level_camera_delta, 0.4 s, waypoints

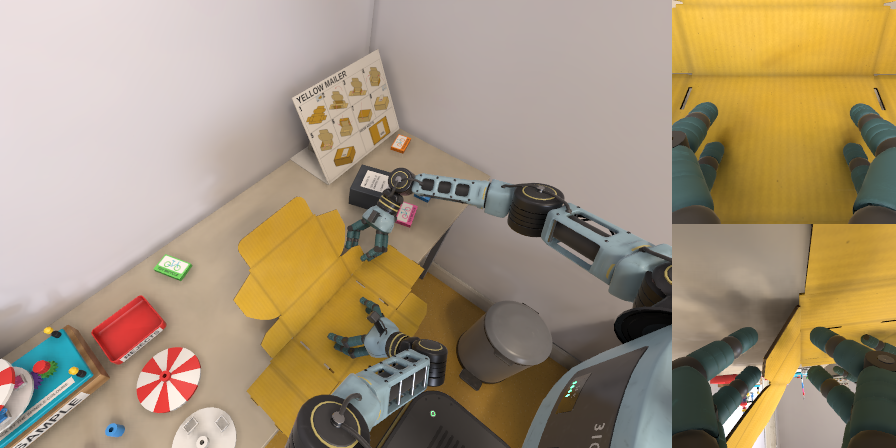R 88 768 479, -48 69 -54, 69 -8 -72, 40, tips 19 -28 131, 19 28 131, -19 28 131, -19 -28 131. L 62 786 279, -62 57 54, 66 0 75, 103, tips 19 60 131, 19 -60 131, -19 -61 131, -19 61 131. Base. Camera 1595, 2 80 60, 100 -3 0

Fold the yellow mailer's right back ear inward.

R512514526541464488501t500500500i500500500m500500500r500500500 L499508500499500499501t500500500i500499500m500505501r500500501 B500500500
